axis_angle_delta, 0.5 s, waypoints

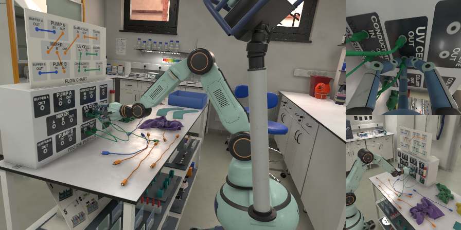R 671 -18 148, 97 -7 -21, 13 -58 80, 6, tips 0 -13 146, 9 6 145, -8 5 145. Base. Camera 10 928 455, 27 -93 -25, -95 -29 8

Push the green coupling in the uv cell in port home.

position: 1.0 -0.2 -0.2; rotation: -0.13 0.43 -0.89 0.1; gripper: 4.6; thumb: 0.0 3.6 -2.8; index: -4.0 -2.4 -4.3; middle: 3.8 -2.2 -4.3
base: 0.0 0.0 0.0
